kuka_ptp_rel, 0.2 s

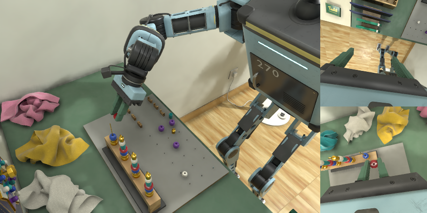R joints 102 37 -66 98 54 -88 -126, 634 -200 167, 52 0 -86, 0 -100 0, 23. L joints 24 128 29 119 134 -89 40, 356 325 352, 0 0 -100, 0 -100 0, 110. Torso joints 399. Base. Camera 821 311 743, -40 -57 -72, -82 57 0

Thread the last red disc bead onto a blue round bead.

R: PTP_REL {A1 2.54, A2 -3.51, A3 0.30, A4 -1.52, A5 0.68, A6 -2.84, A7 1.07}
R: GRIP(12.8)
L: PTP_REL {A1 -0.04, A2 0.05, A3 0.03, A4 -0.02, A5 0.02, A6 0.02, A7 0.01}
